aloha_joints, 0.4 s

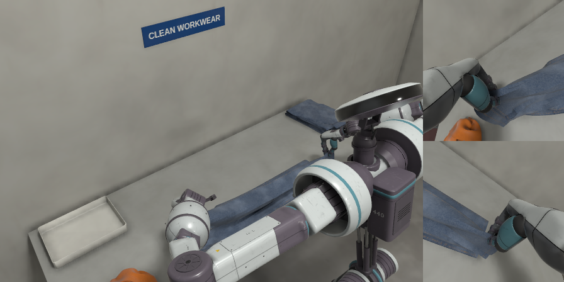R joints 40 94 -59 125 40 -37 59, 486 -470 947, 0 0 -100, 100 1 0, 0, tips 23 40 153, 30 60 154, 8 58 154. L joints 44 93 -54 127 47 -44 55, 515 452 1005, 1 0 -100, -100 -1 -1, 2, tips 22 -36 153, 30 -58 153, 10 -59 154. Torso joints 550. Base. Camera -425 934 2176, 67 -46 -58, -59 -80 -4
[0.762, 1.623, -0.939, 2.210, 0.826, -0.776, 0.952, 0.02, 0.022, -0.036, 0.153, 0.030, -0.058, 0.153, 0.010, -0.059, 0.154, 0.696, 1.646, -1.034, 2.182, 0.692, -0.642, 1.022, 0.00, 0.023, 0.040, 0.153, 0.030, 0.060, 0.154, 0.008, 0.058, 0.154, 0.550, 0.000, 0.000, 0.000]

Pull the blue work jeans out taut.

[0.748, 1.704, -0.961, 2.270, 0.814, -0.732, 0.996, 0.00, 0.026, -0.074, 0.138, 0.028, -0.036, 0.142, 0.007, -0.048, 0.148, 0.687, 1.684, -1.050, 2.210, 0.673, -0.620, 1.052, 0.00, 0.026, 0.077, 0.138, 0.028, 0.036, 0.142, 0.007, 0.047, 0.147, 0.551, 0.000, 0.000, 0.000]
